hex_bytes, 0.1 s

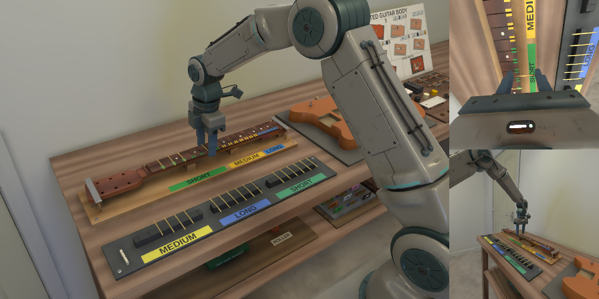R -34 570 789, 0 100 0, 54 0 -84, 46. Base. Camera 650, 2 59 81, 100 -3 0

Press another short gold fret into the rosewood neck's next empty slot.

7AC78F824800800800AB1800800800
